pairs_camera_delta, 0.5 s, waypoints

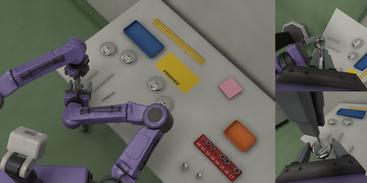R -234 -26 1872, 4 -58 81, 100 7 1, 70. L -232 -60 1797, -4 41 91, 51 -78 37, 16. Camera 2643, 4 -41 -91

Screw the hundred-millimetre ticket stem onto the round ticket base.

R: position x=+0 y=+0 z=-1 rotation rx=+0.1 ry=+0.0 rz=+0.0 grip=-10 | L: position x=+0 y=+0 z=+0 rotation rx=-0.6 ry=+7.2 rz=+16.1 grip=-16
